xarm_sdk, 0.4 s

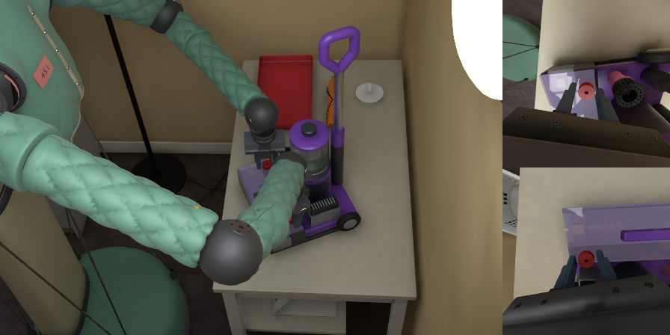R 666 -59 90, 0 0 -100, -50 87 0, 36. L 598 128 89, 0 0 -100, 100 0 0, 36. Base. Camera 692 -1118 1652, -7 62 -78, 100 1 -8
right.set_servo_cartesian([666.0, -59.1, 89.6, 180.0, -0.3, -150.0])
right.set_gripper_position(282)
left.set_servo_cartesian([598.3, 128.1, 89.3, -180.0, 0.1, 90.0])
left.set_gripper_position(281)
base.move(0.0, 0.0, 0.0)

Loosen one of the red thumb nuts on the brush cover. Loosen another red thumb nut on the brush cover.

right.set_servo_cartesian([665.8, -59.2, 89.6, 180.1, 0.0, -200.0])
left.set_servo_cartesian([598.7, 128.5, 89.2, -180.2, 0.0, 39.7])
